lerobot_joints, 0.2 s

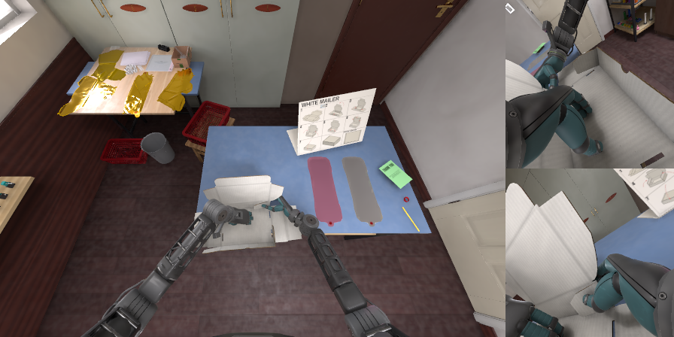R joints -8 13 -17 75 113 -37 -36, 430 -56 826, 1 96 -30, 100 -1 0, 2, tips 15 38 123, 20 56 124, 4 54 124, -12 52 121. L joints 0 18 -34 99 35 -72 -55, 346 65 804, 0 18 -98, -7 98 18, 57, tips 15 -11 125, 21 -85 125, 4 -83 125, -13 -83 122. Torso joints 495. Base. Head 0 64. Camera 222 0 1639, 44 0 -90, 0 -100 0
{"right_j1.pos": -7.7, "right_j2.pos": 12.9, "right_j3.pos": -17.0, "right_j4.pos": 75.1, "right_j5.pos": 113.3, "right_j6.pos": -36.6, "right_j7.pos": -35.7, "right_grip.pos": 2, "right_thumb_x.pos": 15.1, "right_thumb_y.pos": 38.1, "right_thumb_z.pos": 123.0, "right_index_x.pos": 19.8, "right_index_y.pos": 56.4, "right_index_z.pos": 123.8, "right_middle_x.pos": 3.9, "right_middle_y.pos": 54.0, "right_middle_z.pos": 124.3, "right_ring_x.pos": -11.9, "right_ring_y.pos": 52.3, "right_ring_z.pos": 121.3, "left_j1.pos": -0.5, "left_j2.pos": 17.6, "left_j3.pos": -34.3, "left_j4.pos": 99.0, "left_j5.pos": 35.3, "left_j6.pos": -71.8, "left_j7.pos": -54.8, "left_grip.pos": 60, "left_thumb_x.pos": 15.2, "left_thumb_y.pos": -11.2, "left_thumb_z.pos": 124.6, "left_index_x.pos": 21.4, "left_index_y.pos": -84.8, "left_index_z.pos": 125.4, "left_middle_x.pos": 4.3, "left_middle_y.pos": -82.5, "left_middle_z.pos": 125.1, "left_ring_x.pos": -12.6, "left_ring_y.pos": -83.1, "left_ring_z.pos": 121.6, "t1.pos": 495.3, "forward.pos": 0.0, "left.pos": 0.0, "turn_left.pos": 0.0, "pan.pos": -0.1, "tilt.pos": 63.9}

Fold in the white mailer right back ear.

{"right_j1.pos": -7.9, "right_j2.pos": 13.0, "right_j3.pos": -16.9, "right_j4.pos": 75.1, "right_j5.pos": 113.2, "right_j6.pos": -36.4, "right_j7.pos": -35.8, "right_grip.pos": 0, "right_thumb_x.pos": 14.7, "right_thumb_y.pos": 54.7, "right_thumb_z.pos": 116.7, "right_index_x.pos": 20.0, "right_index_y.pos": 45.0, "right_index_z.pos": 118.8, "right_middle_x.pos": 4.8, "right_middle_y.pos": 42.2, "right_middle_z.pos": 117.1, "right_ring_x.pos": -12.2, "right_ring_y.pos": 47.9, "right_ring_z.pos": 118.9, "left_j1.pos": -0.5, "left_j2.pos": 17.7, "left_j3.pos": -34.6, "left_j4.pos": 99.0, "left_j5.pos": 34.4, "left_j6.pos": -72.3, "left_j7.pos": -54.3, "left_grip.pos": 58, "left_thumb_x.pos": 15.0, "left_thumb_y.pos": -11.4, "left_thumb_z.pos": 124.6, "left_index_x.pos": 21.4, "left_index_y.pos": -81.7, "left_index_z.pos": 125.5, "left_middle_x.pos": 4.2, "left_middle_y.pos": -82.6, "left_middle_z.pos": 125.1, "left_ring_x.pos": -12.7, "left_ring_y.pos": -83.4, "left_ring_z.pos": 121.6, "t1.pos": 495.1, "forward.pos": 0.0, "left.pos": 0.1, "turn_left.pos": 0.0, "pan.pos": -0.1, "tilt.pos": 63.9}
